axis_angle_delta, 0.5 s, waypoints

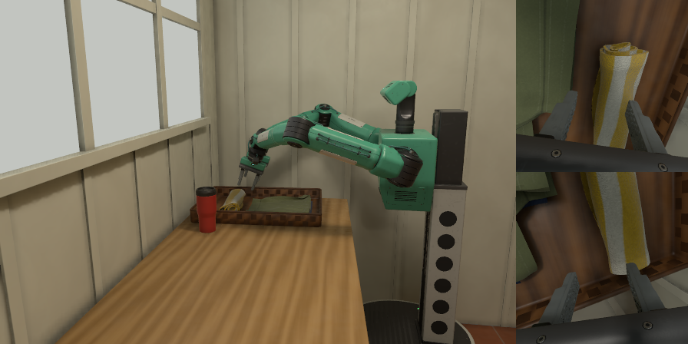R 743 -125 133, 32 3 -95, 94 8 32, 54. L 727 37 131, 32 2 -95, 94 7 32, 56. Base. Camera 225 1802 585, 24 -95 -21, -97 -24 -1

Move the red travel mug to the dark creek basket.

right position: -0.7 -0.1 2.6; rotation: -0.04 1.00 0.00 4.5
left position: -0.7 0.0 2.6; rotation: -0.11 0.99 0.00 4.4
base: 0.0 0.0 0.0
